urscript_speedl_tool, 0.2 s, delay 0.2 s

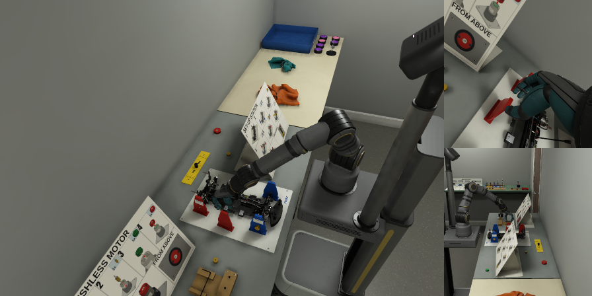R -51 928 656, 3 99 -14, -88 10 46, 29, tips 13 19 104, 18 60 105, 3 60 105. Base. Camera 1066, -4 68 73, 100 6 0

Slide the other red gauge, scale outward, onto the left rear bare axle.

speedl(in_tool([-0.003, -0.003, -0.004, -0.19, 0.02, 1.04]), a=5)
rq_move(162)
set_thumb([0.000, 0.000, 0.000])
set_index([0.000, 0.000, 0.000])
set_middle([0.000, 0.000, 0.000])
set_base([0.000, 0.000, 0.00])
